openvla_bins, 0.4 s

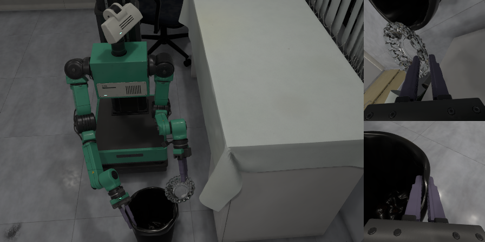R -215 451 1497, 45 89 -4, -83 40 -39, 9. L 11 250 1508, 11 99 13, 44 -17 88, 17. Camera 1631, 1 -70 -72

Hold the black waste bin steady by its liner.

128 128 128 128 128 128 1 124 131 121 125 94 142 0
